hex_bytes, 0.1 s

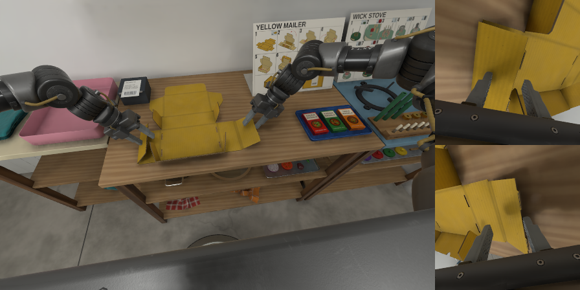R 135 515 462, -45 89 -9, 88 45 16, 52. L -270 516 390, 46 88 8, 87 -47 16, 51. Base. Head -8 55. Camera 571, 0 82 57, 100 0 0

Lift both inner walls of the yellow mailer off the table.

8067FF8178008008008BB8038018168008008008AA800800800800800
